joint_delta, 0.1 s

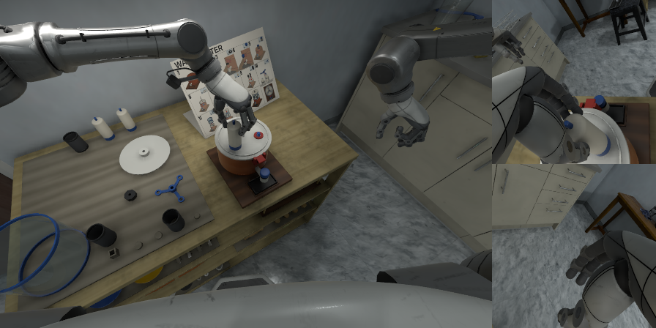R joints 90 79 -108 99 -94 96 -24, 490 -466 205, 0 0 -100, -51 -86 0, 42, tips 14 22 134, 26 79 135, 7 80 135, -11 44 71. L joints 84 42 -76 103 118 -58 -48, 551 -17 231, -1 1 -100, 45 89 0, 35, tips 14 -24 134, 26 -75 135, 7 -76 135, -11 -43 71. Torso joints 778. Base. Head -6 56. Camera 127 -8 665, 56 -6 -83, -10 -100 0

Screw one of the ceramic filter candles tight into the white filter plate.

R500500500500500500500501t500500500m500500500r500500500 L500489505478526472443486t500493499i499500500m500501499r500500499 B500500500 E500500
